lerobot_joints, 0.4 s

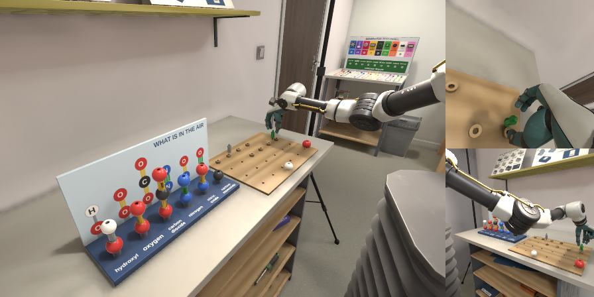R joints 26 49 56 29 -56 24, 456 -700 69, 0 1 -100, 71 -71 -1, 41, tips 15 19 124, 24 75 125, 6 75 125, -10 40 66, -21 39 59. Torso joints 402. Base. Camera 338 391 520, 29 -84 -46, -95 -32 -2
{"j1.pos": 25.6, "j2.pos": 49.1, "j3.pos": 55.6, "j4.pos": 29.1, "j5.pos": -56.3, "j6.pos": 24.0, "grip.pos": 43, "thumb_x.pos": 15.3, "thumb_y.pos": 18.7, "thumb_z.pos": 124.1, "index_x.pos": 23.6, "index_y.pos": 75.1, "index_z.pos": 125.3, "middle_x.pos": 6.4, "middle_y.pos": 74.9, "middle_z.pos": 125.1, "ring_x.pos": -9.7, "ring_y.pos": 39.8, "ring_z.pos": 66.0, "little_x.pos": -21.2, "little_y.pos": 38.9, "little_z.pos": 59.4, "t1.pos": 402.3, "forward.pos": 0.0, "left.pos": 0.0, "turn_left.pos": 0.0}

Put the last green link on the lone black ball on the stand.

{"j1.pos": 27.3, "j2.pos": 46.7, "j3.pos": 50.2, "j4.pos": 27.6, "j5.pos": -52.3, "j6.pos": 22.0, "grip.pos": 43, "thumb_x.pos": 15.2, "thumb_y.pos": 18.9, "thumb_z.pos": 124.1, "index_x.pos": 23.5, "index_y.pos": 75.3, "index_z.pos": 125.4, "middle_x.pos": 6.4, "middle_y.pos": 75.2, "middle_z.pos": 124.9, "ring_x.pos": -9.8, "ring_y.pos": 39.7, "ring_z.pos": 65.6, "little_x.pos": -20.9, "little_y.pos": 38.9, "little_z.pos": 59.0, "t1.pos": 402.3, "forward.pos": 0.1, "left.pos": 0.2, "turn_left.pos": 0.0}
